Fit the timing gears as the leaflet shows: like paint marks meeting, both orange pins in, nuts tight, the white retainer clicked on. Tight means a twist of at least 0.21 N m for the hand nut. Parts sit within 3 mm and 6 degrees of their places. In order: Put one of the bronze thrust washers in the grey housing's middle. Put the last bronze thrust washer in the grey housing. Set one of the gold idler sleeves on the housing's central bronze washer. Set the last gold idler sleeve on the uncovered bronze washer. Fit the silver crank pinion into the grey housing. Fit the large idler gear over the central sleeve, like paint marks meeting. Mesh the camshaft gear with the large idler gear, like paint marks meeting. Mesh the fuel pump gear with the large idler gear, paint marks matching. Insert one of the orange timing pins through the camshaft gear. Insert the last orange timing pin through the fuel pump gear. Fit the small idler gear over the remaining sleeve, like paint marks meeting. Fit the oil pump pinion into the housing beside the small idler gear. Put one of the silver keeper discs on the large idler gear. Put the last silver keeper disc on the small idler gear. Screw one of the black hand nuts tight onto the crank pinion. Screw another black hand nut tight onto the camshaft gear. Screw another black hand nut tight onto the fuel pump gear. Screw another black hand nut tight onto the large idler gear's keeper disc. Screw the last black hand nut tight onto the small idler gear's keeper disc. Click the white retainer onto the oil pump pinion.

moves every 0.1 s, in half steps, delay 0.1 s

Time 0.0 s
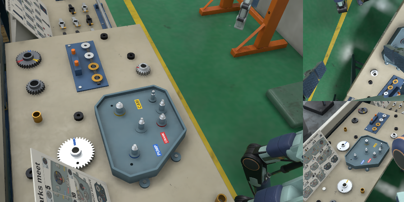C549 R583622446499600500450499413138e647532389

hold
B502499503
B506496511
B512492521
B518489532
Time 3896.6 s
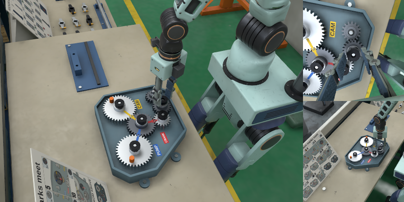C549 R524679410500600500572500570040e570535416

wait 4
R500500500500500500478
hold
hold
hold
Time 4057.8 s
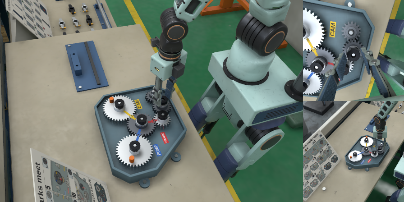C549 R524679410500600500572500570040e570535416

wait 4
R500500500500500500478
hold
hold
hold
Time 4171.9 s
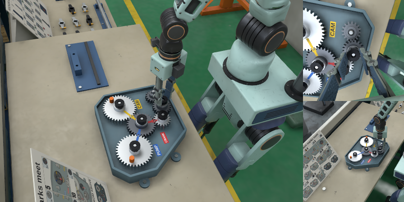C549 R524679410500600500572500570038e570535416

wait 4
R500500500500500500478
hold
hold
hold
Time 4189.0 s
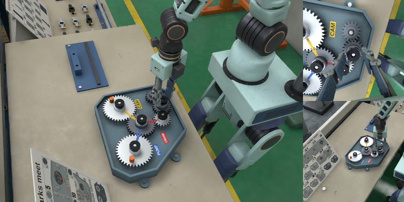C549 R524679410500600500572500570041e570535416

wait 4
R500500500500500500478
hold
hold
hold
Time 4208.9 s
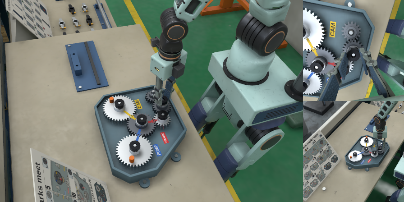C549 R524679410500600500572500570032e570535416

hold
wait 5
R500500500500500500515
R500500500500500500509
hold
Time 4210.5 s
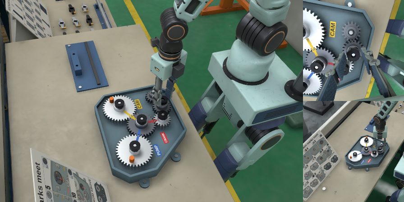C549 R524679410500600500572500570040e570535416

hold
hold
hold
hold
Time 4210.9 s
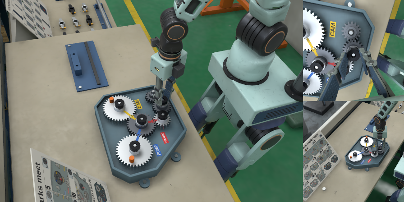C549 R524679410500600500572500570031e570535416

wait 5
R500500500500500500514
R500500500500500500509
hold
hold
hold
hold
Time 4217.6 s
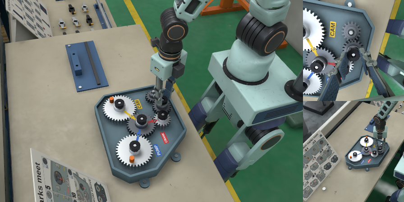C549 R524679410500600500572500570034e570535416

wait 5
R500500500500500500478
hold
hold
hold
hold
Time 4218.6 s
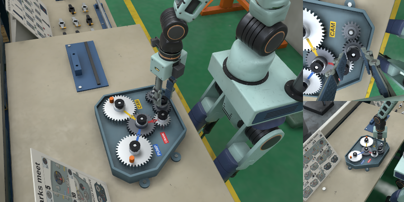C549 R524679410500600500572500570037e570535416

hold
hold
hold
hold
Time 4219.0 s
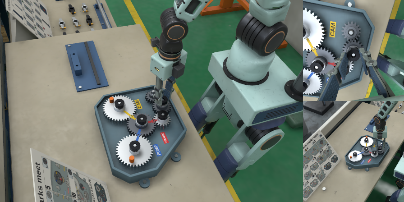C549 R524679410500600500572500570031e570535416

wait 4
R500500500500500500515
R500500500500500500509
hold
hold
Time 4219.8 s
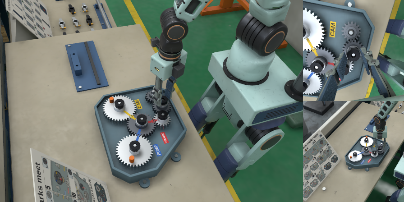C549 R524679410500600500572500570043e570535416

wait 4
R500500500500500500478
hold
hold
hold
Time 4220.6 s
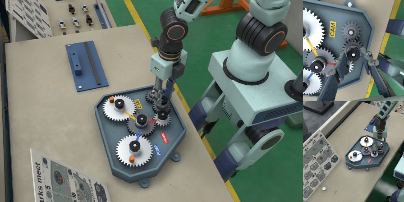C549 R524679410500600500572500570033e570535416

hold
hold
hold
hold
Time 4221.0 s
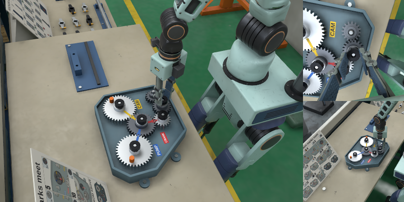C549 R524679410500600500572500570031e570535416

hold
hold
hold
R500500500500500500515
R500500500500500500509
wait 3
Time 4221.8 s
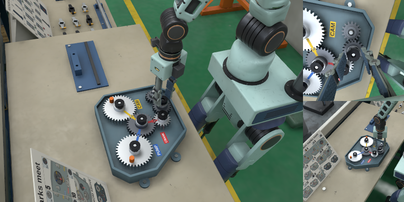C549 R524679410500600500572500570040e570535416

hold
hold
hold
R500500500500500500478
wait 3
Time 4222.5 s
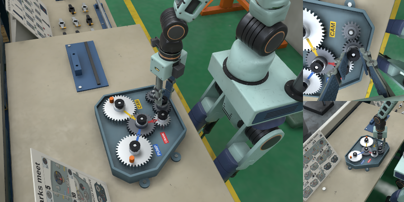C549 R524679410500600500572500570032e570535416

hold
hold
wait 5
R500500500500500500514
R500500500500500500509
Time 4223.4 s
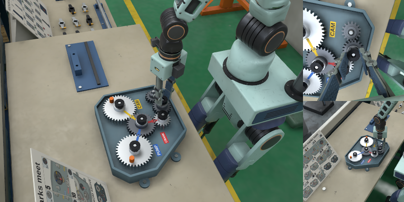C549 R524679410500600500572500570031e570535416

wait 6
R500500500500500500478
hold
hold
hold
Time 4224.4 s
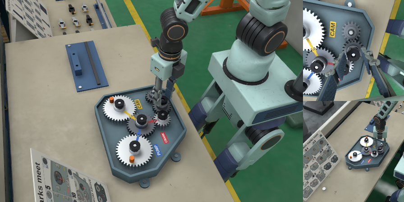C549 R524679410500600500572500570040e570535416

hold
hold
hold
hold
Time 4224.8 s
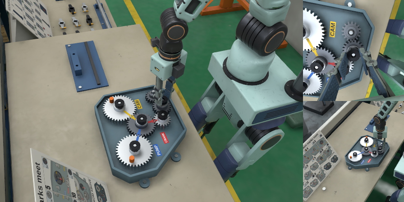C549 R524679410500600500572500570032e570535416

hold
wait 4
R500500500500500500515
R500500500500500500509
hold
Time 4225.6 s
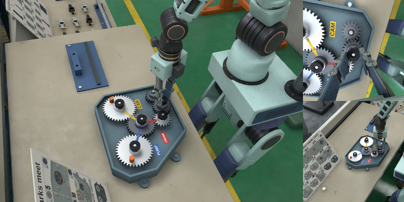C549 R524679410500600500572500570032e570535416

hold
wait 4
R500500500500500500478
hold
hold
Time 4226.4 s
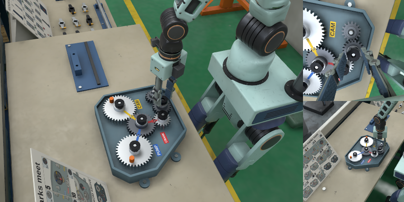C549 R524679410500600500572500570040e570535416

hold
hold
hold
hold
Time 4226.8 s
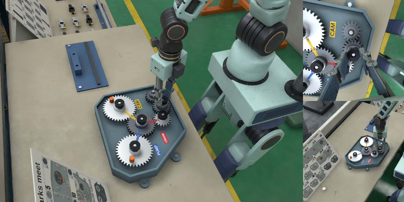C549 R524679410500600500572500570031e570535416

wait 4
R500500500500500500515
R500500500500500500509
hold
hold
hold
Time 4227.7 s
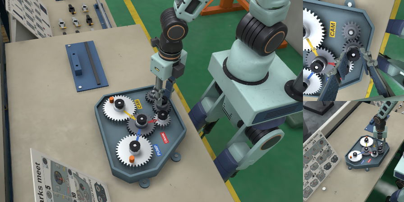C549 R524679410500600500572500570038e570535416

hold
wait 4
R500500500500500500478
hold
hold
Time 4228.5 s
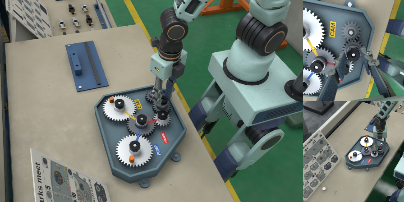C549 R524679410500600500572500570034e570535416

hold
hold
hold
hold
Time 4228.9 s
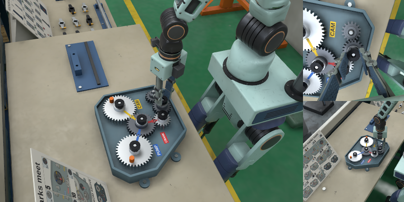C549 R524679410500600500572500570031e570535416

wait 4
R500500500500500500515
R500500500500500500509
hold
hold
hold
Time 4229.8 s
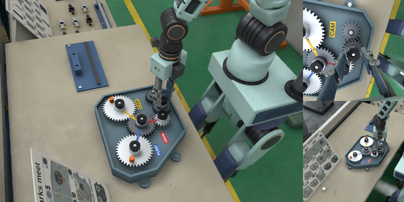C549 R524679410500600500572500570040e570535416

hold
hold
hold
R500500500500500500478
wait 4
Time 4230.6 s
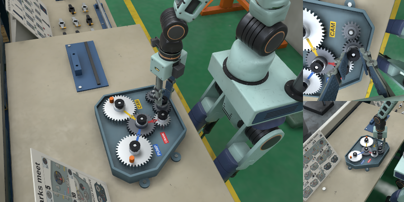C549 R524679410500600500572500570032e570535416

hold
hold
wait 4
R500500500500500500514
R500500500500500500509
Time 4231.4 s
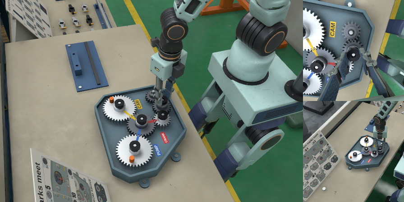C549 R524679410500600500572500570031e570535416

hold
hold
hold
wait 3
R500500500500500500478
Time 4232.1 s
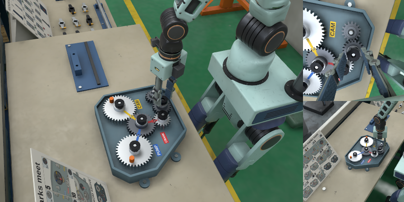C549 R524679410500600500572500570040e570535416

hold
hold
hold
hold
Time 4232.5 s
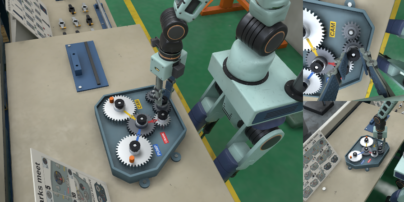C549 R524679410500600500572500570032e570535416

hold
hold
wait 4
R500500500500500500515
R500500500500500500509
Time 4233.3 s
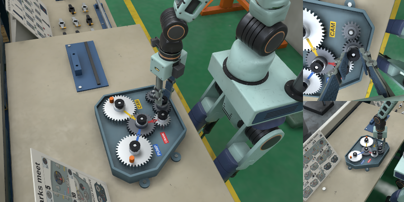C549 R524679410500600500572500570031e570535416

hold
hold
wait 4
R500500500500500500478
hold
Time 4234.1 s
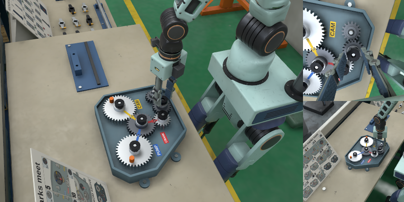C549 R524679410500600500572500570040e570535416

hold
hold
hold
hold
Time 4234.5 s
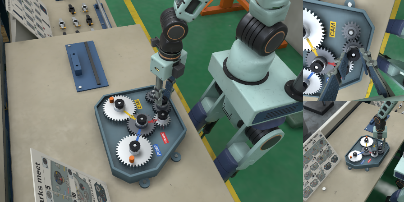C549 R524679410500600500572500570032e570535416

hold
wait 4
R500500500500500500515
R500500500500500500509
hold
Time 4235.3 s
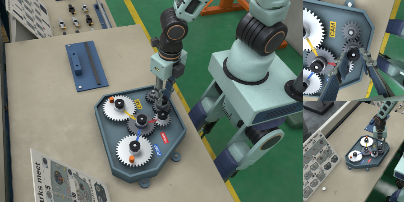C549 R524679410500600500572500570032e570535416

hold
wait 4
R500500500500500500478
hold
hold
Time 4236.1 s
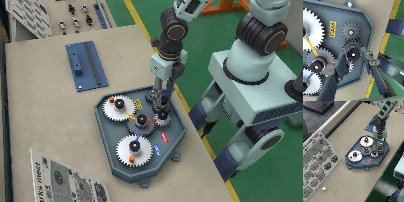C549 R524679410500600500572500570039e570535416

hold
hold
hold
hold
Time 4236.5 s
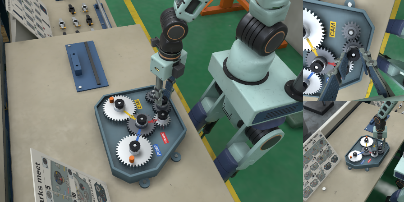C549 R524679410500600500572500570031e570535416

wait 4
R500500500500500500514
R500500500500500500509
hold
hold
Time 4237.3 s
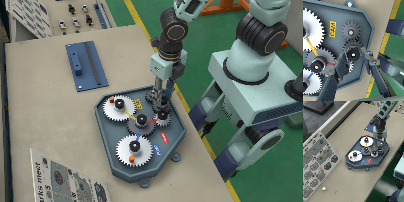C549 R524679410500600500572500570040e570535416

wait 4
R500500500500500500478
hold
hold
hold
